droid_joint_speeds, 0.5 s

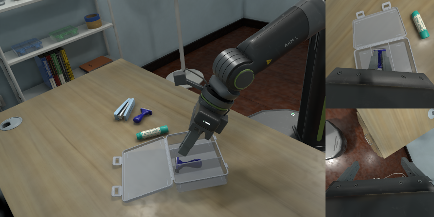R joints 43 -13 81 10 -109 90, 597 4 302, 13 33 -94, 91 33 25, 110. L joints -7 46 64 61 -33 -36, 414 632 56, 54 13 -83, -8 -98 -21, 8. Torso joints 852. Camera 355 1134 515, 15 -81 -56, -99 -9 -14

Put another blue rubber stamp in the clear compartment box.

[0.00, 0.00, -0.01, 0.00, 0.00, 0.00, 0.00, 0.04, -0.25, 0.75, -1.36, -0.63, 1.75, 0.79, 0.000]
